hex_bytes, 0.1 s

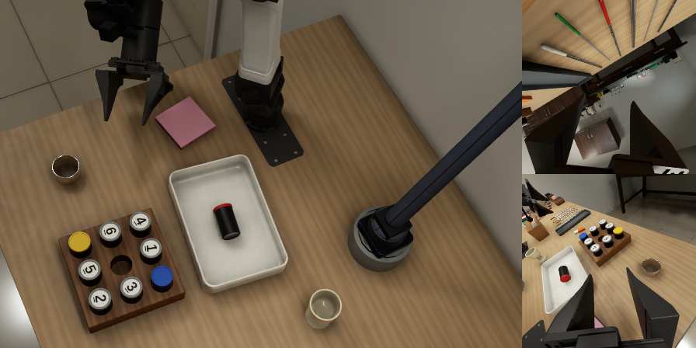R -84 1001 622, -6 48 -88, -99 11 12, 56. L 165 1013 53, -80 46 -38, 4 -59 -81, 75. Camera 1125, 11 88 47, 99 -13 0

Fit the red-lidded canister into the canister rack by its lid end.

84970C8B88CA71E78851E800800800800800800000
